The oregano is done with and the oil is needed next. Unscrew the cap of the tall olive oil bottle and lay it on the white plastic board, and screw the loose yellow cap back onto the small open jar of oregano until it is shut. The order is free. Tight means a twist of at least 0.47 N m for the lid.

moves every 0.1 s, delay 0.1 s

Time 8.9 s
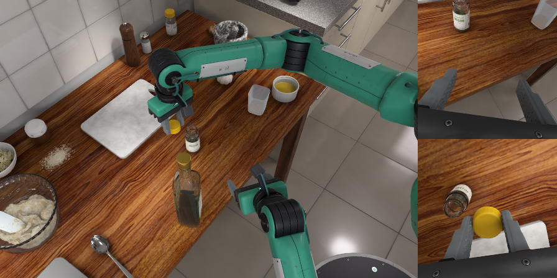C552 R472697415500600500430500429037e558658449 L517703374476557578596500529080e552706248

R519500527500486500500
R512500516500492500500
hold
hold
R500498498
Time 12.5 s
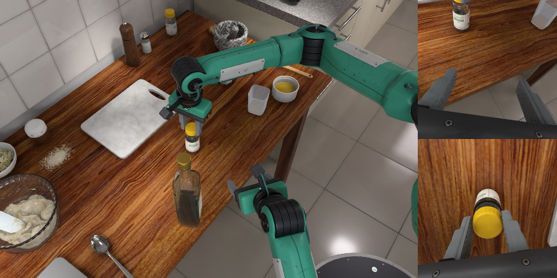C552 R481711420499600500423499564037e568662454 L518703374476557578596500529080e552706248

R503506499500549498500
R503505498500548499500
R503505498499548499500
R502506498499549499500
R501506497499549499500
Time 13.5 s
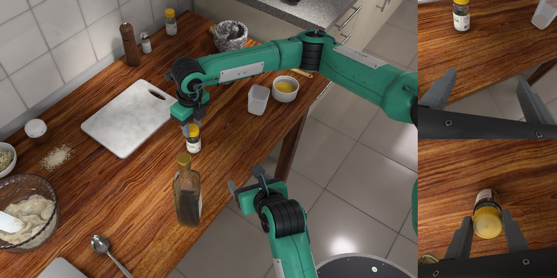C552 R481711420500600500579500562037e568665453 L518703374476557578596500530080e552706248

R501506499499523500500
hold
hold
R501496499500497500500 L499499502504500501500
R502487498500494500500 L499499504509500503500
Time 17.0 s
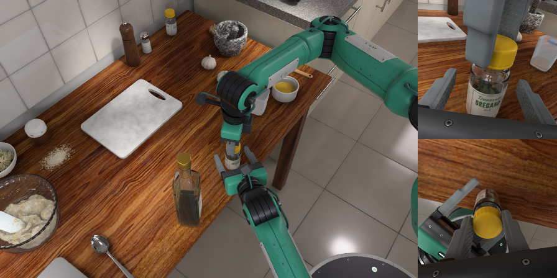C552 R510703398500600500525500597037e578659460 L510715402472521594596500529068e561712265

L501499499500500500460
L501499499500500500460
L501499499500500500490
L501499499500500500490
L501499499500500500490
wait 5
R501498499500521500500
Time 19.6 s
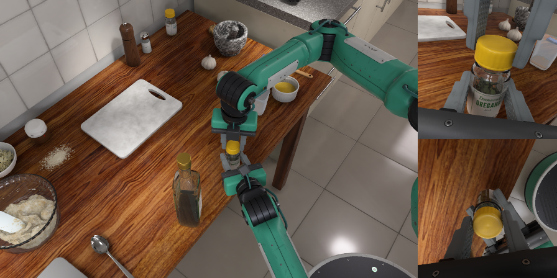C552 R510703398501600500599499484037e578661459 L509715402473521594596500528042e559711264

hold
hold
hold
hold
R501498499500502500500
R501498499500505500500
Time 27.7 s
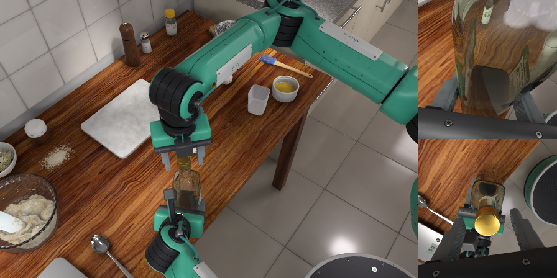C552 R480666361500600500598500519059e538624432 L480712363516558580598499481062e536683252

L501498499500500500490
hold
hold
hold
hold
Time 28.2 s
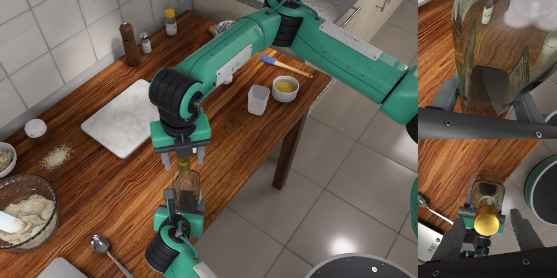C552 R479665360500600500598500519059e538624432 L480712363516558580598499481062e536683252

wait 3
L502497499
hold
hold
R502497500
R501496501500500500460
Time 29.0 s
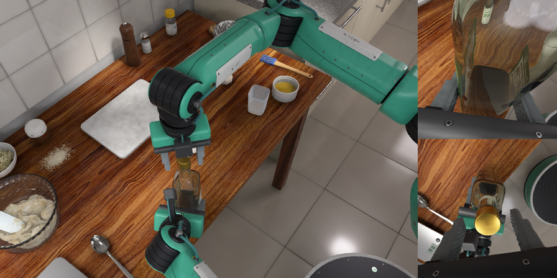C552 R479666360500600500598500519059e538624432 L480712363516558580598499481062e536683252

R501497501500500500460
R501498500500500500460
R501499499500500501468
R501499498500496501500
R502499499500477500500
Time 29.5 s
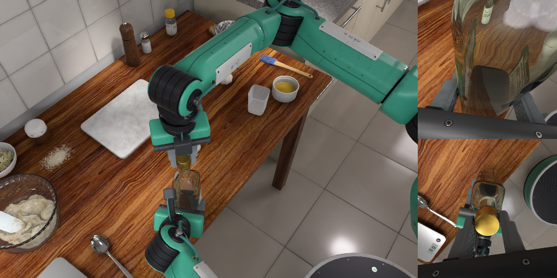C552 R479665361500600500598500519031e538624433 L480712363516558580598499481062e536683252

R502498499500456500500e498501498
R501498499500445501500
R501498499500442501500
R501498499500443500500
R501498499500444501500
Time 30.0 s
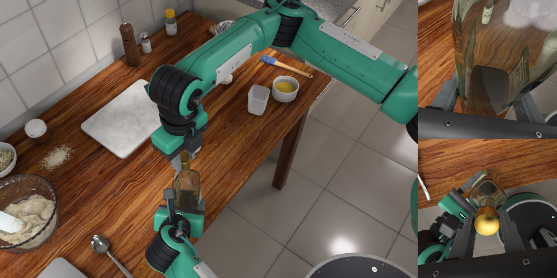C552 R479665361500600500550500586031e537626432 L480712363516558580598499481062e536683252

R501498498500444501500e499502499
R502498499500443501500
R501498499500443501500
R501498499500444501500 L501498499500500501500
R501498499500444501500e498502498
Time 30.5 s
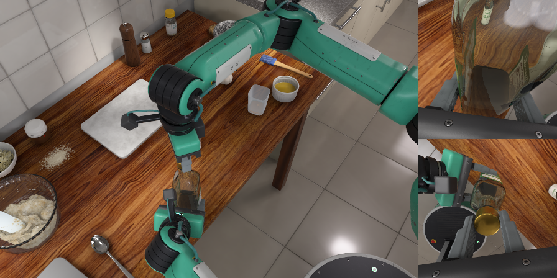C552 R479664361501600500451500587031e537627432 L480712363516557580598499481062e537683252

R501498498500444501500
R501497498500444500500
R501498499500443500500
R501498499499443501500
R502497499499444501500e500501500
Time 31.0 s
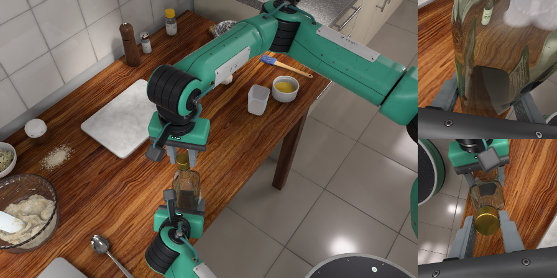C552 R479664361501600500400501501031e537629432 L480712363516557581598500481062e537683252

R502497499500444501500 L502498499
R501497498499444500500
R501497498499444500500
R501497499499444501500
R502497499499444501500e500500500
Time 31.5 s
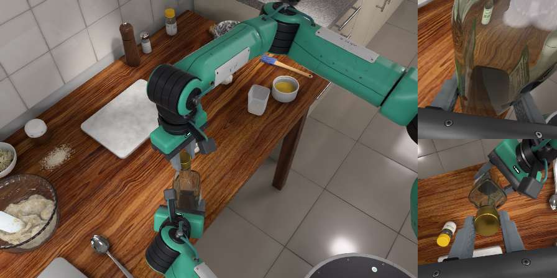C552 R479664361501600501448501415031e536630432 L480712363516558580598500481062e536683252

R502497499499443500500
R502496498500444500500
R501496498500448500500
R501496499499467500500
R502497500500488500500
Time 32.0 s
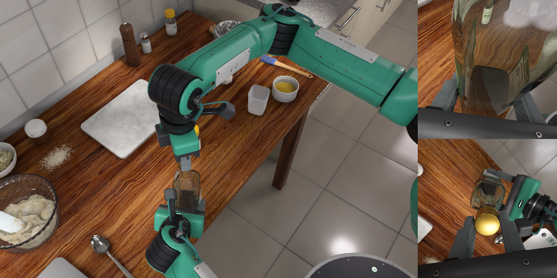C552 R479663361500600500542500409031e536631431 L480712363516558580598500481062e536683252

R502497499
hold
R501499499500500500500
hold
R502497500 L502497499500500500540
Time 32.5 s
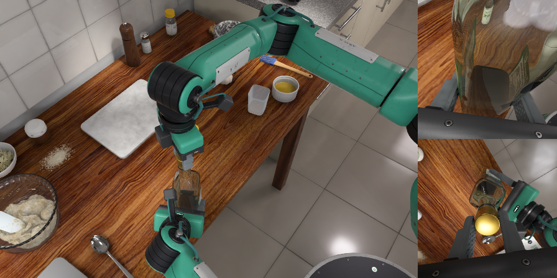C552 R479663361500600500546500411031e536630431 L480712363516558580598500481062e536683252

R501487500500501500500 L502497499500500500540
R498477503500502500500e500482497 L501499498500500500531
R486475516500507501500e504478501
R474480530501513503500e505486503
R467489539501516503500e504494503
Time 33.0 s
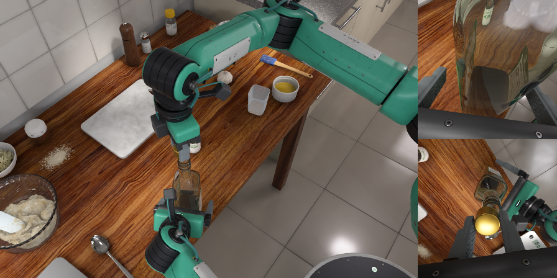C552 R475654366499600500539501408031e538623432 L480712363516558580598499481105e536683252

R465497541500516503500 L501499499
R465505540500516504500 L500495494
R467513538501516504500 L499491488
R468520536501517504500 L499487484
R469526534500517504500 L498486482
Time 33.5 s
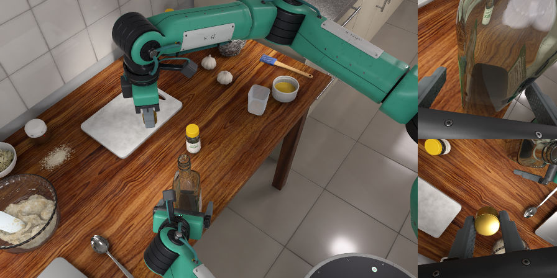C552 R457657388494600502510502401031e538625433 L480710360516558580598500481105e536682248

R472533532500516503500 L498485481
R474538530500516503500 L498483480
R476541527500516504500 L498482480
R477541526499516505500 L498481481
R478542525499516504500 L499479483
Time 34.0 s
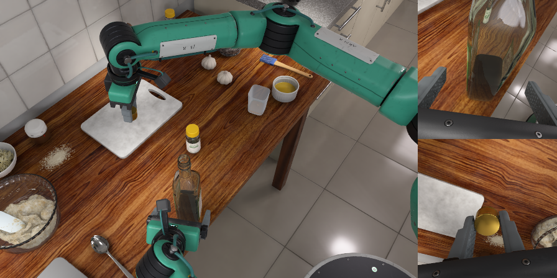C552 R442676405489599503480501402031e537633432 L478702350516558580598499481105e535679240

R478543525499517504500 L499478483
R479544523499516504500 L499479485
R480546522499516504500 L499479485
R482548519498516504500 L499479488
R486550516498516504500 L499481489
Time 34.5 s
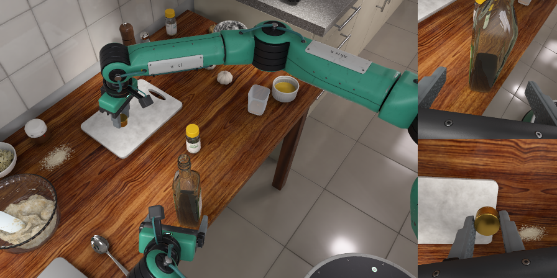C552 R431700419485599505452497412031e532644427 L476691342516558580598500481105e533675233

R490549511499515504500 L500484491
R494545506499513504500 L501487493
R498536502499508503500 L501491496
R500525499
R501512498
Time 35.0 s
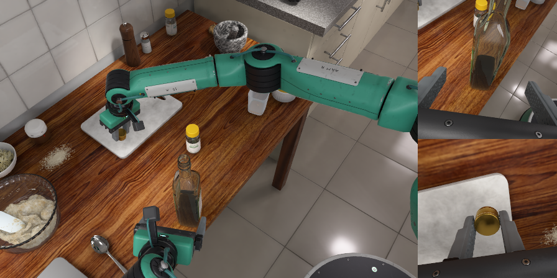C552 R426723424480598506435491424031e530654422 L476685339516558580598499481105e532672231

R502503498
hold
hold
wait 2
L502500499
hold
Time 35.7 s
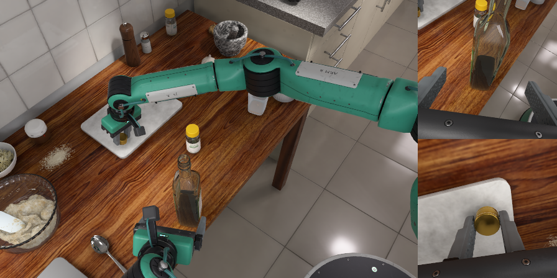C552 R426725424480598506435491424031e530654421 L476685339516558580598499481105e532672231

hold
R502498499 L501499499
hold
R502498499
R502499499
R502502499
R502504499
R502504499
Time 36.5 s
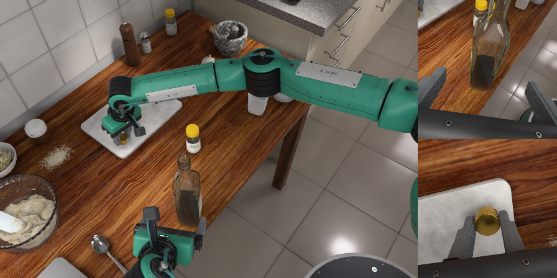C552 R426726424480598506435491424031e530655421 L476685339516558580598499481105e532673231

R501504499
R501504499
R502504499
R502504499
R502504499
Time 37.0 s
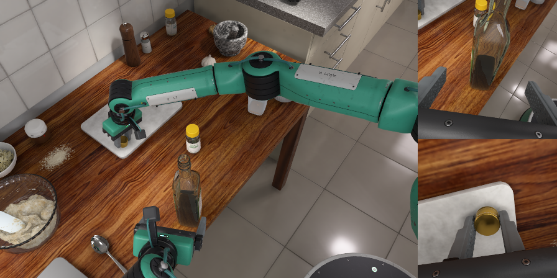C552 R426729424480598506435491424031e530656420 L476685339516558580598499481105e532673231

R502498499
hold
hold
hold
hold
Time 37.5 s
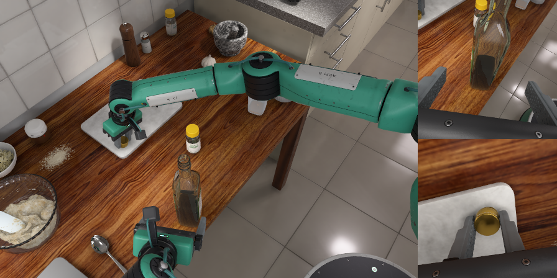C552 R426729424480598506435491424031e530656420 L476685339516558580598499481105e532673232

hold
R502498499500500500529
hold
hold
hold
R501493499
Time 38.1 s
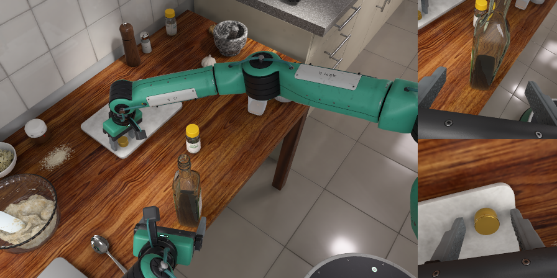C552 R426729424480598506435491424060e530656420 L476685339516558580598499481105e532673231

R502479499
R502465499501500504500
R503458499503501510500
R505457499505501515500
R508457498505500517500
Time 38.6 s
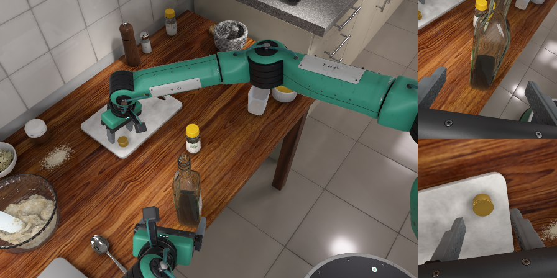C552 R427715424471595509436488425060e537649432 L476685339516558580598499481105e533673231

R509458497505500517500
R509458497505500517500
R510459496504500517500
R511462497504500516500
R509468497504500513500
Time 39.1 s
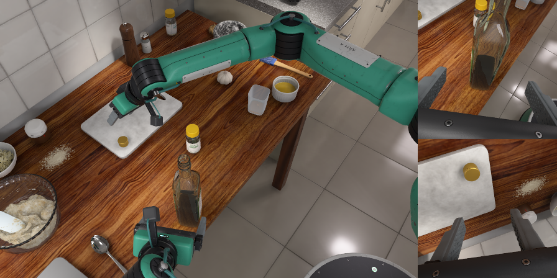C552 R431693422443580517442475423060e552643447 L476685339516558580598499481105e532673231

R505482498502500507500
hold
R501499499
hold
hold
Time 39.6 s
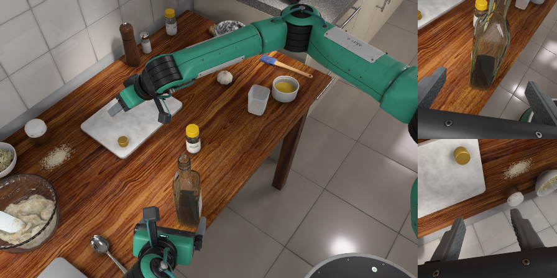C552 R433687422436574519444472422060e554642449 L476685339516558580598499481105e532673232

hold
hold
hold
hold
hold
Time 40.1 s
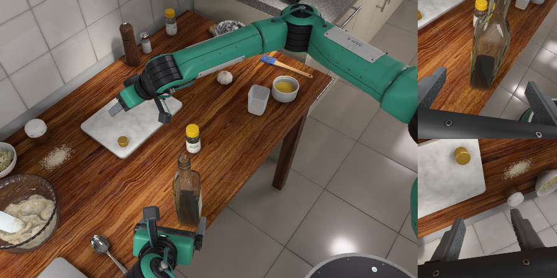C552 R433687422436575519444472422060e554642449 L476685339516558580598499481105e532673232

hold
hold
hold
hold
hold
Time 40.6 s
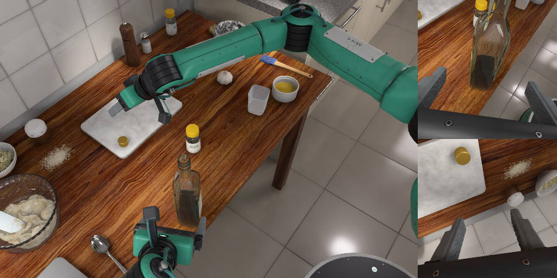C552 R433687422436575519444472422060e554642449 L476685339516558580598499481105e532673232

done
